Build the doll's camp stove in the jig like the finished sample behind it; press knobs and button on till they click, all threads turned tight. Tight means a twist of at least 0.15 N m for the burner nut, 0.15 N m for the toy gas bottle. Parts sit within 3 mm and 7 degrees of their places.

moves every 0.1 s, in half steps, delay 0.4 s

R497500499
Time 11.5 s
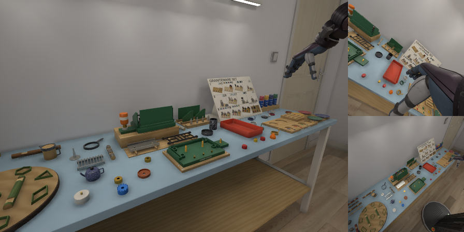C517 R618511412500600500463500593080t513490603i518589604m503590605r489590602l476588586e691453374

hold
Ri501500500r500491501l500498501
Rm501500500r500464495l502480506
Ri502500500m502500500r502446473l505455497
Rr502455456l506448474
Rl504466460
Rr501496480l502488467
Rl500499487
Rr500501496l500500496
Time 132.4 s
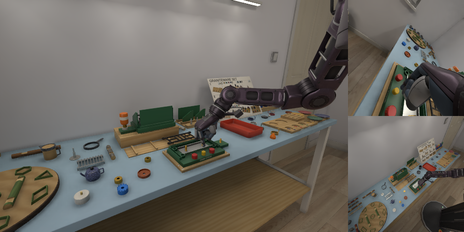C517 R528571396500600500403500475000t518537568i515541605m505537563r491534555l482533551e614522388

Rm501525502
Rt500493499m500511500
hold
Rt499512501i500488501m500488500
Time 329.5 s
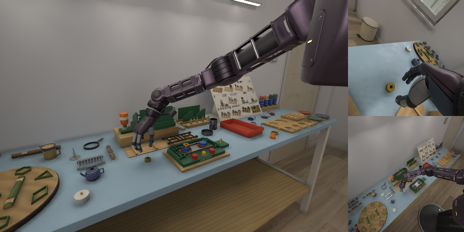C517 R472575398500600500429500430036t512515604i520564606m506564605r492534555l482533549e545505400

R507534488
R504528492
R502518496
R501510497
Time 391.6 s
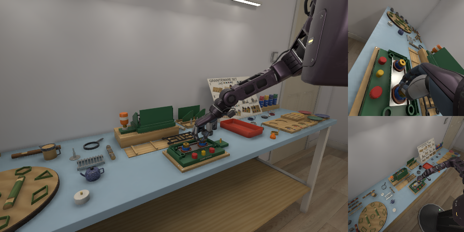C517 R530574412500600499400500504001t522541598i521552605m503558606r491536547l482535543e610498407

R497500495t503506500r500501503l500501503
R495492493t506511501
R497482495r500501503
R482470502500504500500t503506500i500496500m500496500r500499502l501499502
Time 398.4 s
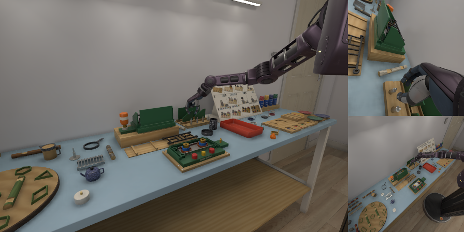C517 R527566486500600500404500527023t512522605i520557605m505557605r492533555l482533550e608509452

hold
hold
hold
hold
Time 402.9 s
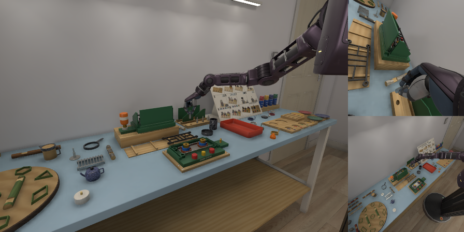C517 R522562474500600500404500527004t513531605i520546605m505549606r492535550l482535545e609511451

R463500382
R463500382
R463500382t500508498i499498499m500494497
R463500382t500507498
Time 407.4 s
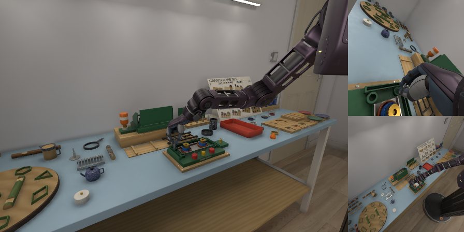C517 R501573405496600500404496526003t513531604i520546605m504549606r491536549l482535544e589529422

Rt500497500i500504500m500503500
Rt500495500i500506500m500505500
Rt500492499i501511500m500509499r500499502l500499502
Rt500494499i500508500m500506499r500499504l500499503
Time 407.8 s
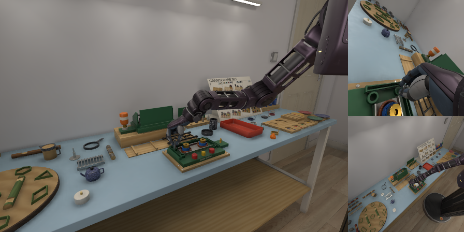C517 R501574405496600500404496526004t512530605i520546605m504549606r491536549l482535544e589529422

Rm501503500l500500503
Rt500499500i499501500r500500503l500500502
hold
Rr500500502l500500501
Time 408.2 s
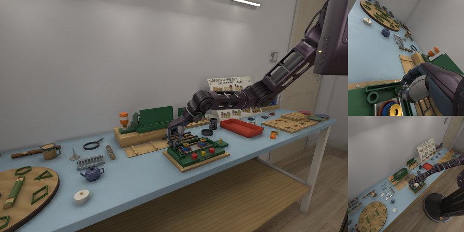C517 R501574405496600500404496526015t512525605i520552605m504554606r491535549l482534545e589529422

Rl500500501
hold
Rr500500501
Rl501500501
Rr500499501
R502492499
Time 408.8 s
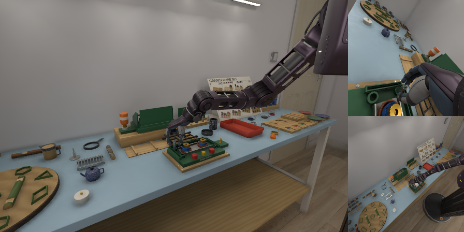C517 R501574405496600500404496526022t512522604i520557605m505557606r491534555l481534549e589529422

R502480499l500499500
R504466509l500499500
R510456525
R520460551l500500501
R534476578
R543490599501500497500
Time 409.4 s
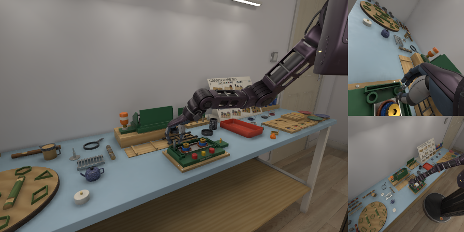C517 R501572405496600500404496526022t512522604i520557605m505557606r491534555l482533549e589529422

R545498609e554474565
R545500612l501500500e554470562
R548502613e554468558
R547502611499500498500
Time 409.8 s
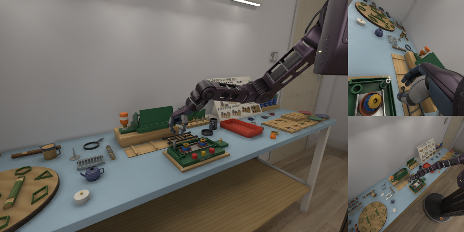C517 R506566416496600500404496526022t512522604i520557605m505557606r491534555l482533550e593527429

R547500611
R545500609501502497500
R547500611
R547500611
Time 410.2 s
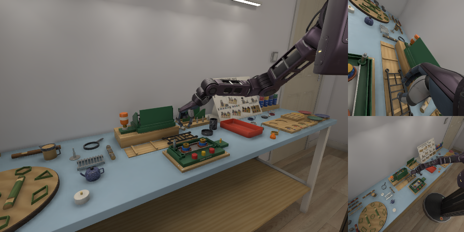C517 R514566437497600500404497526022t512522604i520557605m505557606r491534555l482533550e603522441

R548500613
R547500611501500497500
R547500611
R543502606
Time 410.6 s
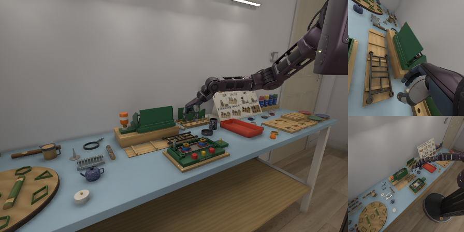C517 R524566461499600500404499527022t512522604i520557605m505557606r491534555l482533550e613514450

R539506597
R531510573
R520514544
R511512519
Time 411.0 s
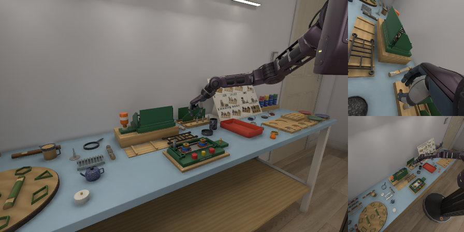C517 R532567480500600500404500527022t512522604i520557605m505557606r491534555l482533550e616510453

hold
hold
hold
hold
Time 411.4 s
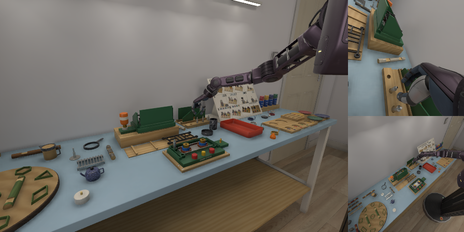C517 R537569493500600500404500527022t512522604i520557605m505557606r491534555l482533550e614508455

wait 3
R494500492
R491504487
R490512482
R493522486
R495530489
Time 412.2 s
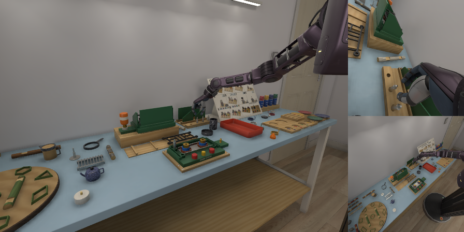C517 R537569493500600500404500527022t512522604i520557605m505557606r491534555l482533550e614508454

R498534494
R501528497
R501522497
hold
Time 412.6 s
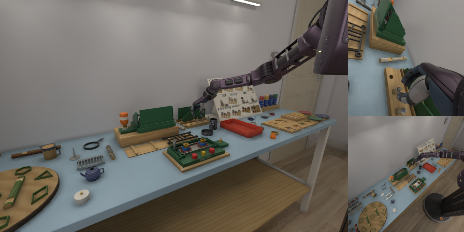C517 R535572491500600500404500527022t512522604i520557605m505557606r491534555l482533550e613509453

R501504497
hold
Rt500504500i500496500m500494499
hold
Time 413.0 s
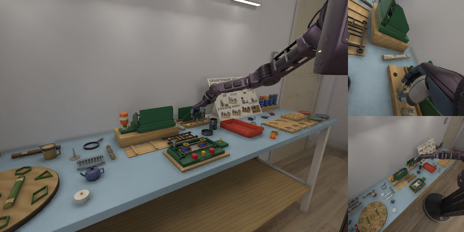C517 R535578491500600500404500527022t512522604i520557605m505557606r491534555l482533550e610511451

Rt500504500i500496500m500494500
Rt500504500i500496500m500495500
Ri500496500m500496500
Rt500503500i500496500m500495500
Rt500504500i500495500m500497500
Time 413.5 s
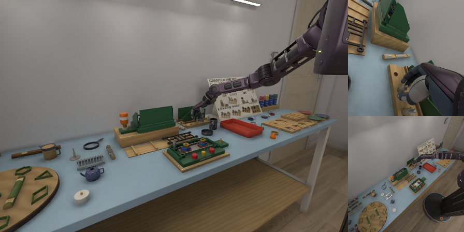C517 R535578491500600500404500527015t513525604i520554605m505552605r491534555l482533550e610512451

Rt500499500i500495500m499500500
Ri500495500m500501499
Ri500495500
Rt500507499i500499500m500496499
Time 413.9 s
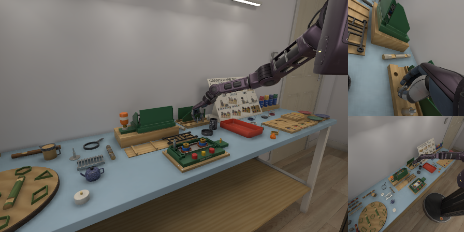C517 R535578491500600500404500527008t513528604i520549605m506548606r491534555l482533550e610512451

Rt501509498i499499499m500495499r500500498l500500498
Rt500507499
Ri499498498r500500497
Rt500506498i499497498l500500498
